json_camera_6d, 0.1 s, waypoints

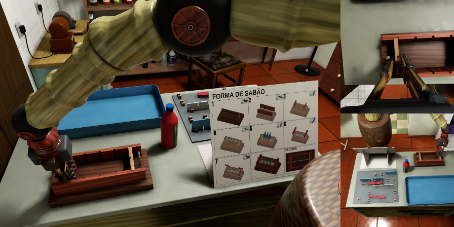R -316 185 749, -7 61 79, 98 -12 18, 22. Base. Camera 678, 1 -79 -61
{"arm": {"position": [-0.316, 0.185, 0.749], "rotation": [-0.207, -0.781, 0.589, 0.976, -0.120, 0.183], "gripper": 0.022}, "base": [0.000, 0.000, 0.000]}

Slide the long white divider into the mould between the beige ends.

{"arm": {"position": [-0.316, 0.160, 0.729], "rotation": [-0.209, -0.778, 0.592, 0.976, -0.125, 0.180], "gripper": 0.022}, "base": [0.000, 0.000, 0.000]}
